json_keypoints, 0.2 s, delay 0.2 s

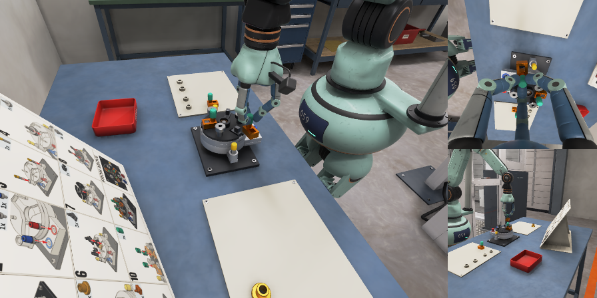R 371 148 155, 0 -1 -100, 93 -36 0, 10, tips 0 -12 146, 12 7 146, -11 6 146. Base. Camera 565 538 453, -25 -69 -68, -95 30 4
{"arm": {"points": [371.5, 148.6, 274.8, 357.5, 153.0, 154.8, 385.4, 142.1, 154.9], "thumb": [0.0, -12.5, 145.9], "index": [12.0, 6.6, 145.9], "middle": [-11.2, 6.1, 145.9]}, "base": [0.0, 0.0, 0.000]}

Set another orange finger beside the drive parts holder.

{"arm": {"points": [343.7, 237.2, 217.6, 336.3, 244.1, 97.6, 351.0, 230.5, 97.6], "thumb": [0.0, -3.3, 141.0], "index": [-1.5, -0.8, 138.0], "middle": [0.9, -0.7, 138.9]}}
